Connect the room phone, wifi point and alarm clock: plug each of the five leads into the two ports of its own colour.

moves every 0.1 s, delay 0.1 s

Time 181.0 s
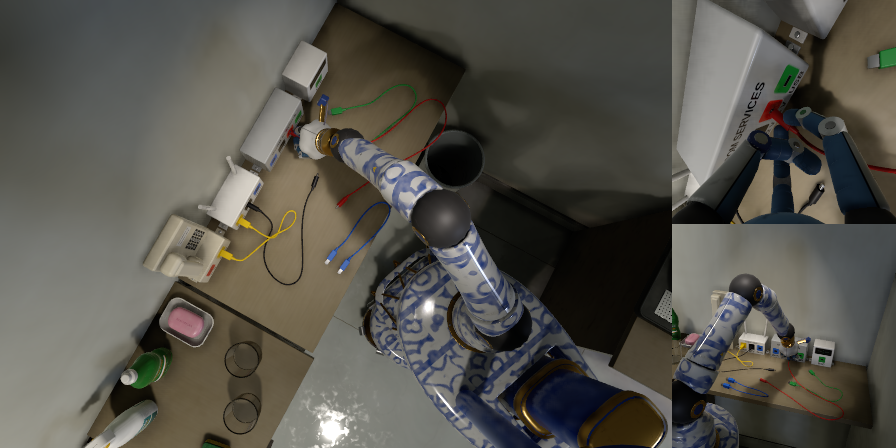C584 R472829340453582532570557457018t500529603i511502645m489502645e540720275

hold
hold
hold
R499500500
hold
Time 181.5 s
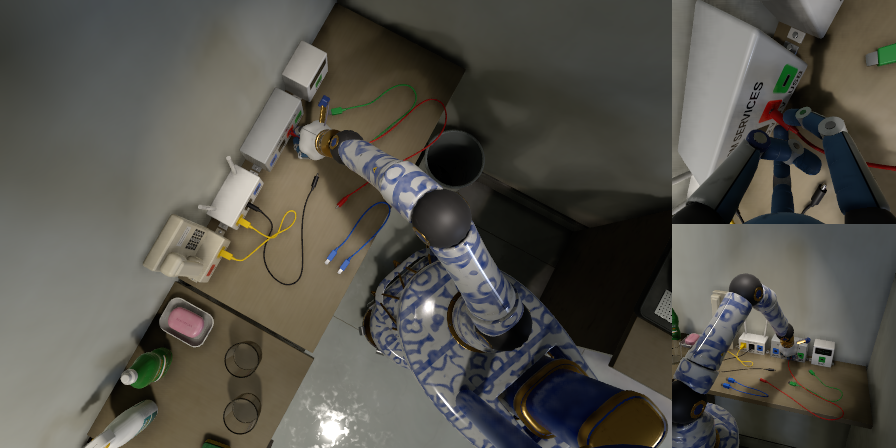C584 R473829340453582533569557455018t500529603i511501645m489502645e540720275

hold
Ri502502499m498502499
Rt500500499i510506499m490506499
hold
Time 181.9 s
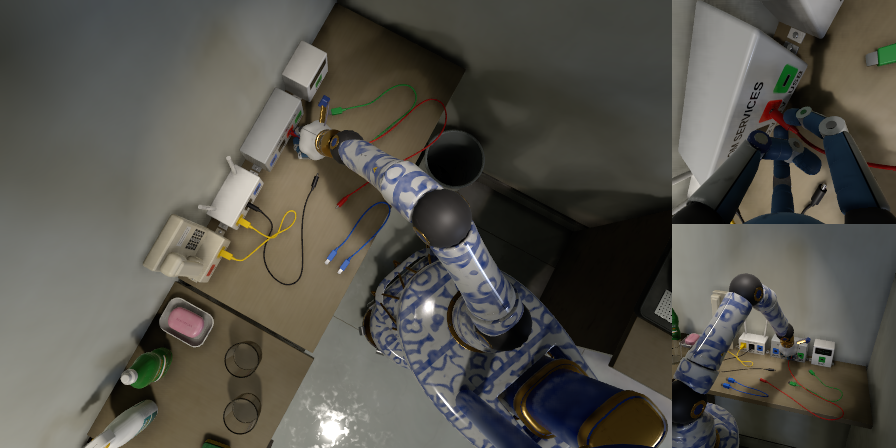C584 R472829340453582533569558456020t500529603i512502645m488503645e540720275

Ri510506498m489506499
Ri502503501m498503501
Rt500500501i497501502m503501502
Ri495500503m506500502
